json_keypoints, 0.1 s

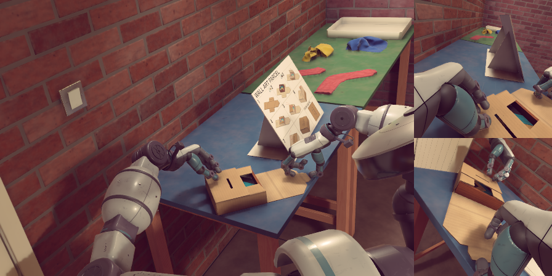R 829 -81 4, 5 13 -99, 32 94 14, 25, tips 23 25 134, 25 89 135, 9 54 93. L 862 212 79, -19 -63 -75, -94 35 -6, 9, tips 21 -43 153, 30 -73 154, 6 -73 154. Base. Camera -301 391 847, 87 -13 -47, -22 -97 -13
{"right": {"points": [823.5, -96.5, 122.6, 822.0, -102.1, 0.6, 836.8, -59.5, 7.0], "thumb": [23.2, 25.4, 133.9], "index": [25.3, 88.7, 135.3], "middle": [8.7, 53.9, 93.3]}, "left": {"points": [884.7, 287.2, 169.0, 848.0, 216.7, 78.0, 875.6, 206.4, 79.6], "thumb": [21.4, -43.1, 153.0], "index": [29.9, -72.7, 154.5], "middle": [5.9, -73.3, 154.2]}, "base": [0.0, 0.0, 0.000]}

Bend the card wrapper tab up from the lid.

{"right": {"points": [829.0, -78.5, 121.6, 824.9, -91.1, 1.4, 835.2, -62.3, 1.9], "thumb": [26.1, 31.3, 131.9], "index": [25.1, 88.6, 135.6], "middle": [8.7, 53.9, 93.4]}, "left": {"points": [888.0, 286.6, 151.2, 844.5, 218.1, 60.7, 881.4, 204.1, 62.1], "thumb": [21.8, -42.9, 153.1], "index": [30.0, -73.2, 154.9], "middle": [3.9, -93.2, 162.2]}, "base": [0.0, 0.1, 0.000]}
